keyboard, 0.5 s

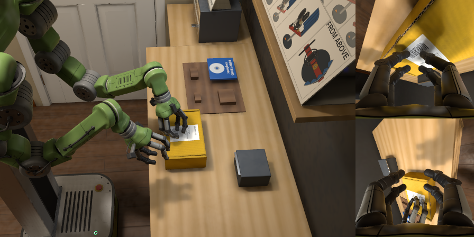R -55 1087 749, 61 79 -6, -78 62 8, 39, tips 18 -28 146, 18 28 146, -18 28 146, -18 -28 147. L 4 1154 903, 32 89 -31, 69 0 72, 19, tips 19 17 147, 18 -18 147, -18 -17 147, -18 17 147. Base. Camera 1249, 1 77 64, 100 -1 0

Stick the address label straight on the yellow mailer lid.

L> a22 r55 w42 k1 q10 l2 z12 thumb -1 7 -1 index 0 -6 -1 middle 0 -9 0 ring 0 9 0
